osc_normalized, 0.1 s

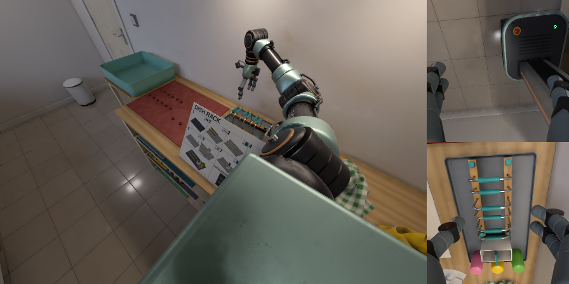R 407 -698 1091, 0 0 -100, 0 -100 0, 86, tips 0 -52 146, 12 51 147, -12 51 147. L 145 259 788, -5 -4 -100, -15 -99 4, 126, tips 0 75 145, 12 -74 147, -12 -74 147. Base. Head -50 51. Camera 100 -60 1522, 40 -48 -78, -77 -64 0

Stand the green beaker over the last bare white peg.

done
